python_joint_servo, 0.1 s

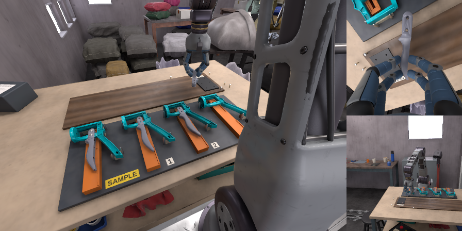R joints 15 17 97 0 66 -81, 825 -137 94, 1 -1 -100, 41 91 0, 12, tips 18 -13 147, 18 15 147, -18 14 146, -18 -10 146. Torso joints 221. Base. Head -22 42. Camera 327 159 359, 69 -27 -68, -37 -93 0
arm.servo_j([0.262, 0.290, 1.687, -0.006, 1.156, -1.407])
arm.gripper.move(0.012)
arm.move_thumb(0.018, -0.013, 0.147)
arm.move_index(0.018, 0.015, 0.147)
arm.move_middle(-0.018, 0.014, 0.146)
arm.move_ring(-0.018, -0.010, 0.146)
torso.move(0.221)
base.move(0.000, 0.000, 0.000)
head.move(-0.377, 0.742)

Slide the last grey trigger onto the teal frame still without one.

arm.servo_j([0.272, 0.250, 1.744, -0.006, 1.147, -1.233])
arm.gripper.move(0.000)
arm.move_thumb(0.018, -0.003, 0.143)
arm.move_index(0.018, -0.001, 0.140)
arm.move_middle(-0.018, 0.001, 0.141)
arm.move_ring(-0.018, 0.002, 0.141)
